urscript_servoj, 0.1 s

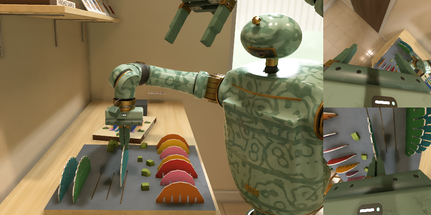R joints 116 47 -92 107 -119 114 -37, 514 -216 131, 1 0 -100, 86 -51 1, 2. L joints 155 22 -86 79 151 -129 106, 522 107 473, 53 0 -85, 0 -100 0, 110. Torso joints 196. Base. Camera 876 589 490, -51 -82 -26, -85 52 2
servoj([2.0286, 0.8252, -1.6063, 1.8706, -2.0797, 1.9901, -0.6413]) # right
rq_move(250) # right
servoj([2.6994, 0.3866, -1.5095, 1.3867, 2.6303, -2.2527, 1.8465]) # left
rq_move(0) # left
set_torso([0.196])
set_base([0.000, 0.000, 0.0000])

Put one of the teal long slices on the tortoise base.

servoj([2.0765, 0.9831, -1.6247, 1.9641, -2.0759, 2.0329, -0.7010]) # right
rq_move(255) # right
servoj([2.7006, 0.3862, -1.5101, 1.3869, 2.6311, -2.2533, 1.8474]) # left
set_base([0.000, 0.000, 0.0003])
